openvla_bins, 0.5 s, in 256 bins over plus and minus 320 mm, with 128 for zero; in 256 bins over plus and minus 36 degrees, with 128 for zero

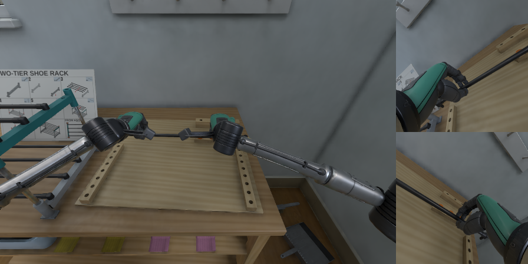R 61 12 592, 2 47 88, 4 -88 47, 7, tips 15 34 124, 24 56 125, 7 56 125, -10 40 60, -21 40 54. L -199 6 600, 2 47 88, -4 88 -47, 7, tips 15 -35 124, 25 -56 126, 7 -57 125, -10 -41 58, -21 -40 52. Base. Head 0 27. Camera 468, 0 -80 -60

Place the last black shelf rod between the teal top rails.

142 102 92 128 124 125 0 128 128 128 128 128 128 128 128 128 128 128 127 128 129 127 142 103 90 127 124 126 0 128 128 128 128 128 128 128 128 128 128 128 127 128 128 128 128 128 128 128 128
